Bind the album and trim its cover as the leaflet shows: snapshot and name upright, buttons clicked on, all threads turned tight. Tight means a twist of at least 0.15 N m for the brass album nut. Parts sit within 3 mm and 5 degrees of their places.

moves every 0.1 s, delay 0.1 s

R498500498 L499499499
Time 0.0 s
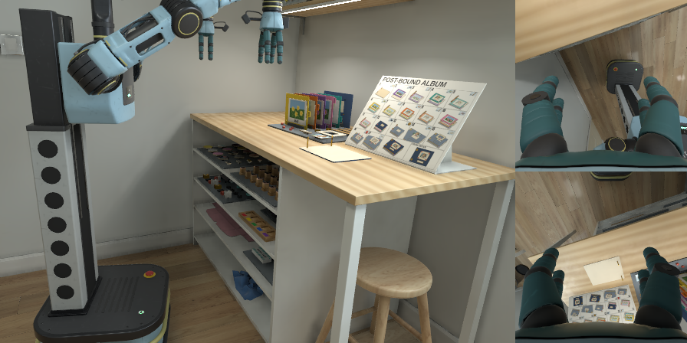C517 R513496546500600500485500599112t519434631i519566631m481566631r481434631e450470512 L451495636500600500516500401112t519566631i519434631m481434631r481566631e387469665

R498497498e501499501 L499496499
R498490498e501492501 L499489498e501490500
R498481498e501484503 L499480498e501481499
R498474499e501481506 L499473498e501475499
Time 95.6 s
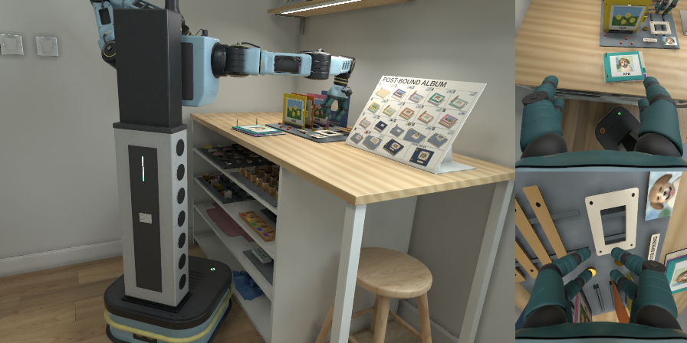C517 R592552647488599500409489461027t518478631i519521631m481521631r481478631e554499585 L453506651559573535551500414112t518566631i519434631m481434631r481566631e347446644

R538522502501490489500
R521524501
R509518500
R503511499
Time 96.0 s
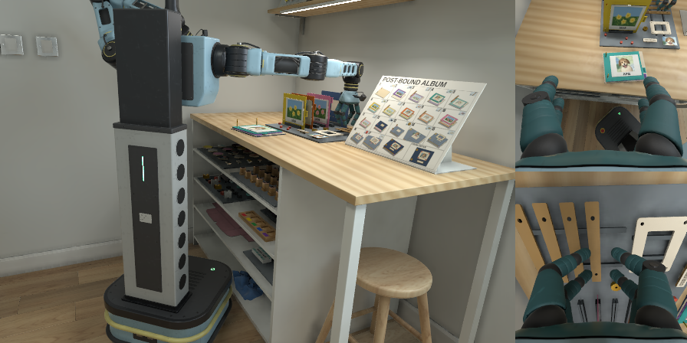C517 R604559648498600500413498452027t518479631i519521631m481521631r481478631e553501591 L453506651559573535551499414112t518566631i519434631m481434631r481566631e347446644

R500504499500500498500
hold
hold
hold
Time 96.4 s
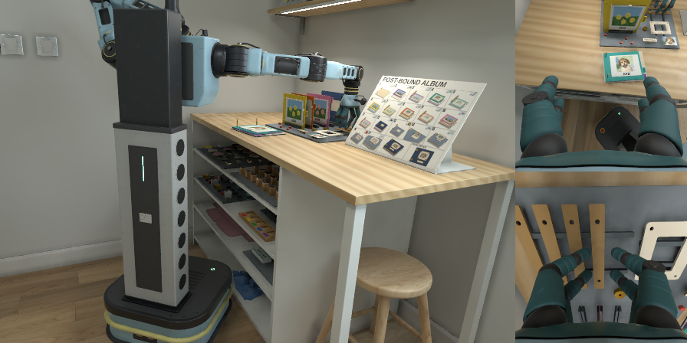C517 R604561648500600500413500451027t518479631i519521631m481521631r481478631e553502591 L453506651559573535551499414112t518566631i519434631m481434631r481566631e347446644

R499503500
R499508500
R499511500
R499511500
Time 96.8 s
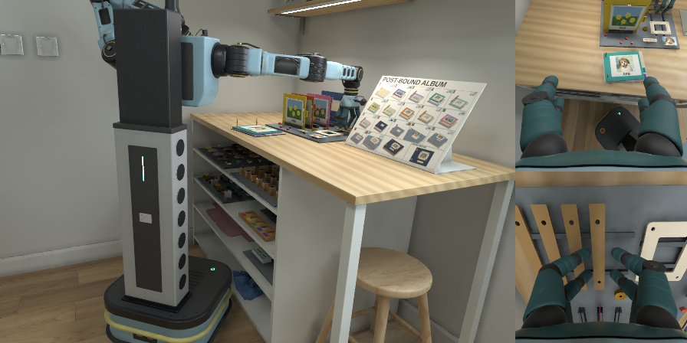C517 R605563648500600500413500451027t518479631i519521631m481521631r481478631e553502592 L453506651559573535551499414112t518566631i519434631m481434631r481566631e347446644

R498510499
R497508498
R497505498
hold
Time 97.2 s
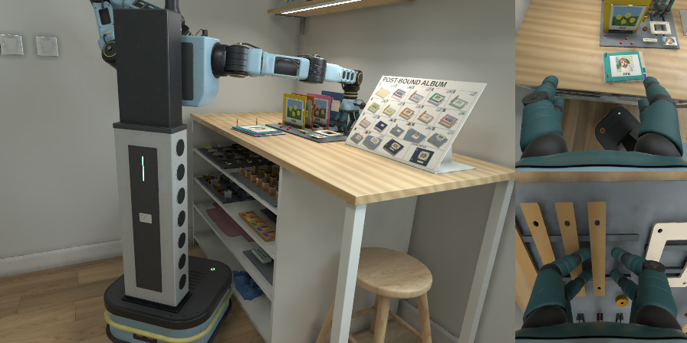C517 R604566648500600500413500451027t518479631i519521631m481521631r481478631e553503592 L453506651559573535551499414112t518566631i519434631m481434631r481566631e347446644

hold
hold
hold
hold
hold
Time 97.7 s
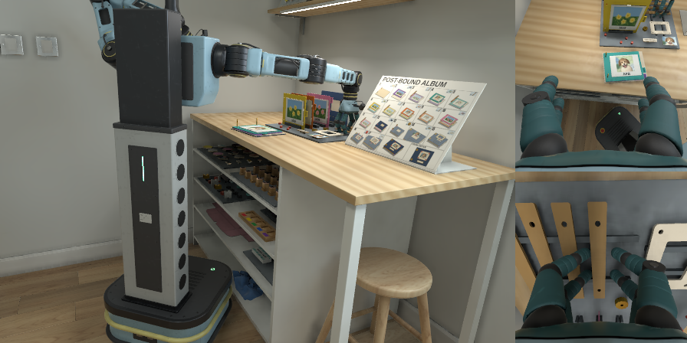C517 R604567648500600500413500451027t518479631i519521631m481521631r481478631e553504591 L453506651559573535551499414112t518566631i519434631m481434631r481566631e347446644

hold
hold
Rm500501500
hold
hold
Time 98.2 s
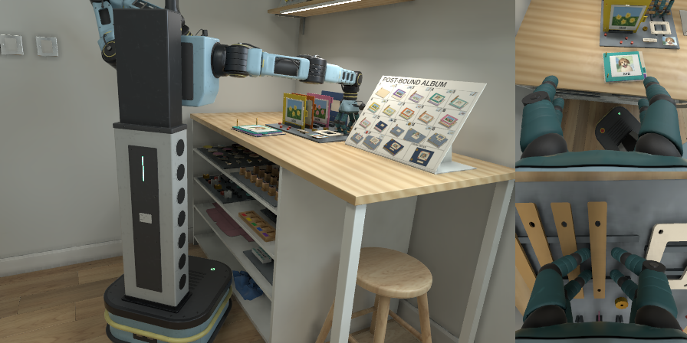C517 R604567648500600500413500451027t518479631i519521631m481521631r481478631e553504591 L453506651559573535551499414112t518566631i519434631m481434631r481566631e347446644

hold
hold
hold
hold
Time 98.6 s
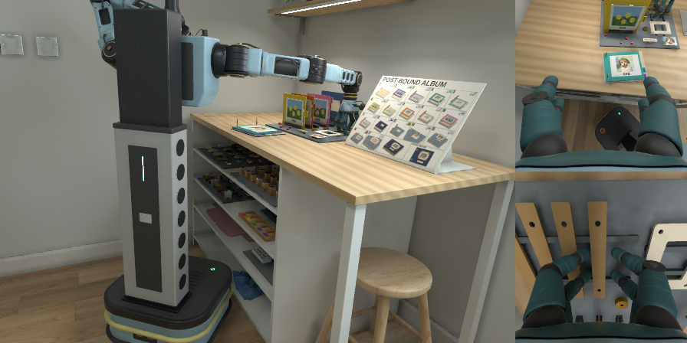C517 R604567648500600500413500451027t518479631i519521631m481522631r481478631e553504591 L453506651559573535551499414112t518566631i519434631m481434631r481566631e347446644

hold
hold
hold
hold
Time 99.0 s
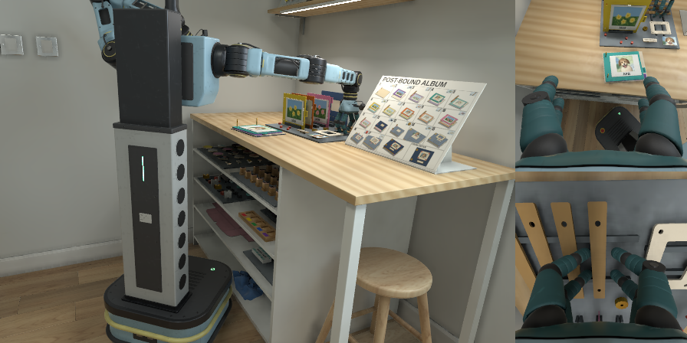C517 R604567648500600500413500451027t518479631i519521631m481522631r481478631e553504591 L453506651559573535551499414112t518566631i519434631m481434631r481566631e347446644

hold
hold
hold
hold
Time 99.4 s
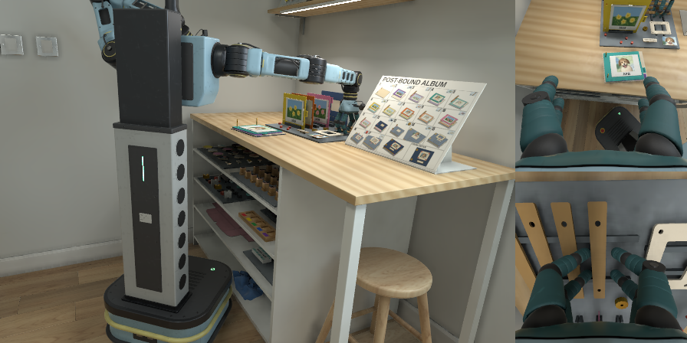C517 R604567648500600500413500451027t518479631i519521631m481522631r481478631e553504591 L453506651559573535551499414112t518566631i519434631m481434631r481566631e347446644

hold
hold
hold
Rt500505500i500495500m500495500r500505500
hold
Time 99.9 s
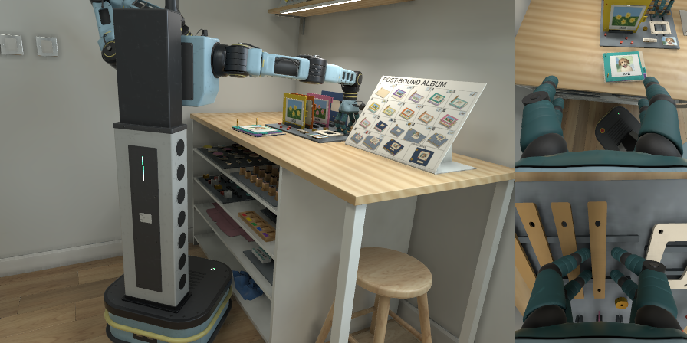C517 R604567648500600500413500451027t518479631i519521631m481522631r481478631e553504591 L453506651559573535551499414112t518566631i519434631m481434631r481566631e347446644

Rt500505500i500495500m500495500r500505500
Rt500504500i500495500m500495500r500505500
Rt500504499i500493498m500493498r500507498
Rt500509496i500486494m500486494r500513494
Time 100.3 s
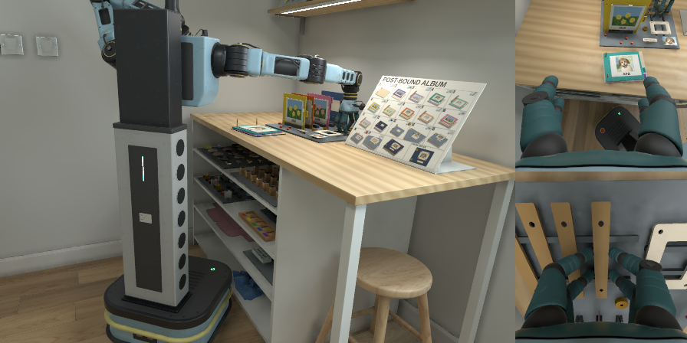C517 R604567648500600500413500451017t518484631i519517631m481517632r481483631e553504591 L453506651559573535551499414112t518566631i519434631m481434631r481566631e347446644

R499497500t500512494i500481491m500481491r500518491
R499486500
R498471499500499500500
R494453499500497500500t500511496r500517493
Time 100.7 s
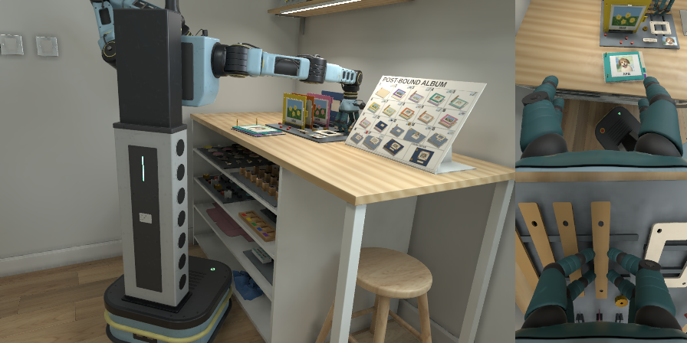C517 R604563648500600500413500451014t518485630i519515631m481515631r481485630e553502591 L453506651559573535551499414112t518566631i519434631m481434631r481566631e347446644

R488440500500494500500
R481432501500490500500
R475430501500486500500
R468432502499482500500
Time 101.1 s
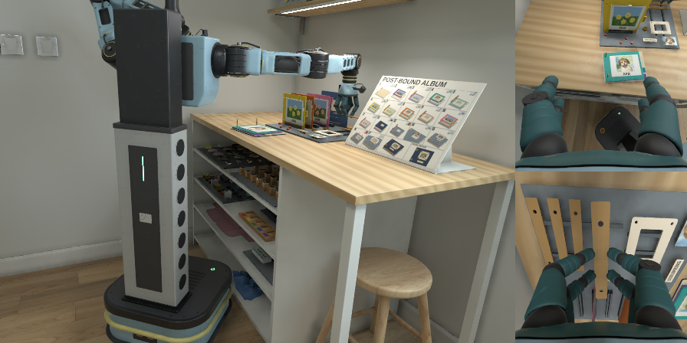C517 R601546649500600501416501445014t518485630i519515630m481515630r481485630e554498588 L453506651559573535551499414112t518566631i519434631m481434631r481566631e347446644

R462437503499480500500
R455448503499477500500
R449460504500475501500e501490492
R445474504500474501500e501494490
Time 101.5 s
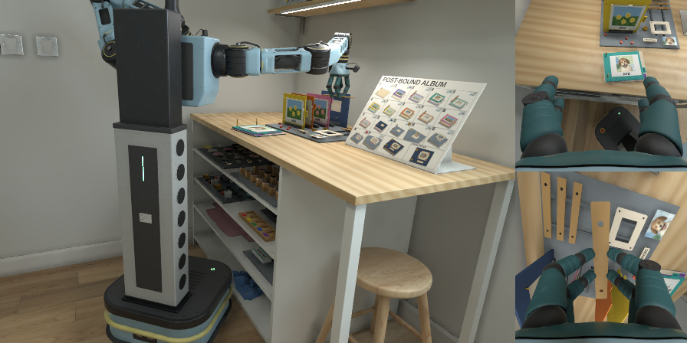C517 R589527650501600500431501428014t518485630i519515630m481515630r481485630e554494585 L453506651559573535551499414112t518566631i519434631m481434631r481566631e347446644

R443484504499474501500e501496493
R441492505499474501500
R441496505499474501500
R441498505500473501500
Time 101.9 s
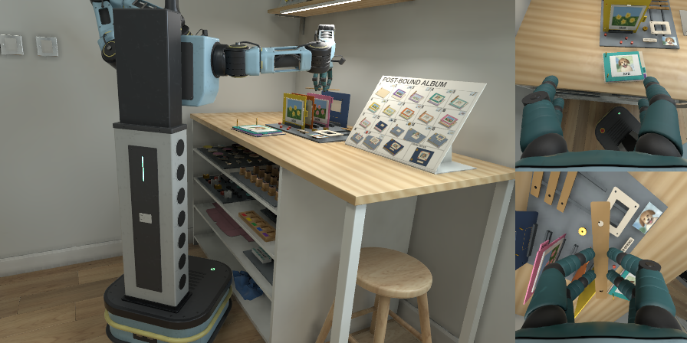C517 R571522652501600500454501411014t518485630i519515630m481515630r481485630e555492582 L453506651559573535551499414112t518566631i519434631m481434631r481566631e347446644

R440499505500473501500
R440500505500473501500
R440502505499473501500
R439507506499474501500
